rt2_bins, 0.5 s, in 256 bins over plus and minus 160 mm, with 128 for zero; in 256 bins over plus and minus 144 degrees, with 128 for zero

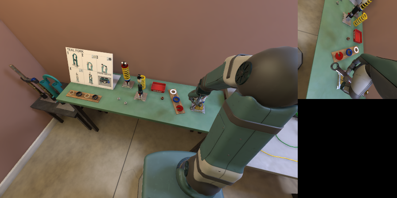R 453 -109 170, -19 -45 -87, 78 47 -41, 1, tips 18 34 107, 19 56 107, 7 45 63. Base. Camera 14 176 798, 60 3 -80, 4 -100 0

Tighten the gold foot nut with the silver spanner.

0 134 125 127 128 128 128 254 128 128 128 128 128 128 128 128 128 128 128 128
